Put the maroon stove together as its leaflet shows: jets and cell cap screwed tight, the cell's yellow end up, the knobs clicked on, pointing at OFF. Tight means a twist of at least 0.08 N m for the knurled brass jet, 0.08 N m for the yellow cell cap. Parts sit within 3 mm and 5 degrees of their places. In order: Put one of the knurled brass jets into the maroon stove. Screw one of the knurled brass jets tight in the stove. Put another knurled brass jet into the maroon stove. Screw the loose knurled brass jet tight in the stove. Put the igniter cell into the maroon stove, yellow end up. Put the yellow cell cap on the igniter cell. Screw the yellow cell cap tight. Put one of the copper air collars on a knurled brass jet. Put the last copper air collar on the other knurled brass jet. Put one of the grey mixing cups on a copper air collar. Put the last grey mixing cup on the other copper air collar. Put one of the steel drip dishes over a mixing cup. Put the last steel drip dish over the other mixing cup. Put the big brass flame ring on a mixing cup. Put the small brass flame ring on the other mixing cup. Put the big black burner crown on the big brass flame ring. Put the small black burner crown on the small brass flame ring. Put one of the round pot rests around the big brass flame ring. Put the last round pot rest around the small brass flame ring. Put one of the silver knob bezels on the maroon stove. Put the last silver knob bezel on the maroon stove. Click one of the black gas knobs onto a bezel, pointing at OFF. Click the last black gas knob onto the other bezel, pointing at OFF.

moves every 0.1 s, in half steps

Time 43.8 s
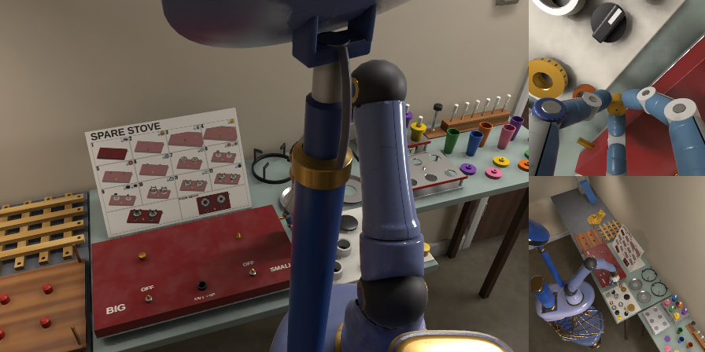C539 R521713465500600501412500452012t500485646i513507646m488507646e545586420

R400452501498414499500
R397470502498408499500
R397484502500408500500
R398494500500410500500
R407500500499420502500
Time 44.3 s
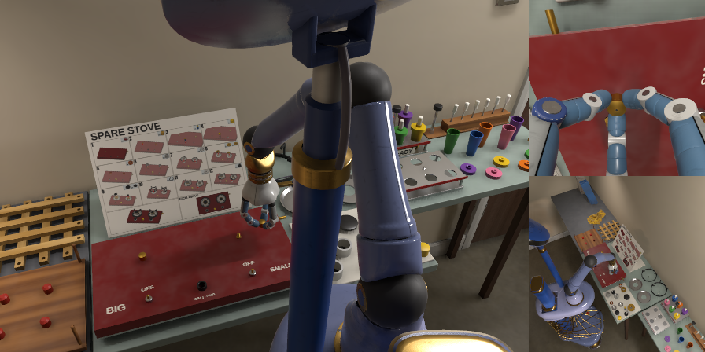C539 R494705465501600500474500403012t500485646i513507646m488507646e539588422

R424504501499434502500
R449504500499454502500
R470502499500470500500
R485500499502486501500
hold
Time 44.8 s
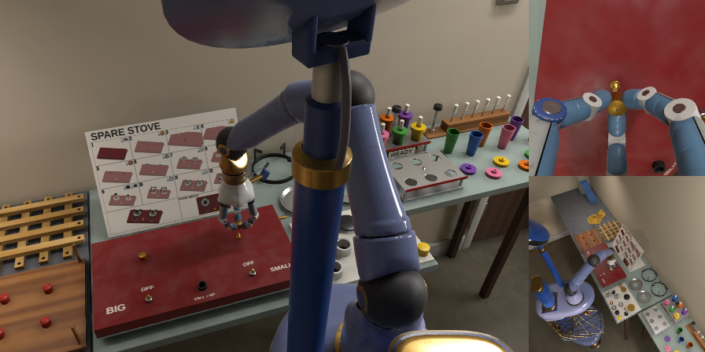C539 R482706464501600500513500401012t500485646i513507646m488507646e535594427

R500500500
hold
hold
R500504500t500510495m511492494
R500508500
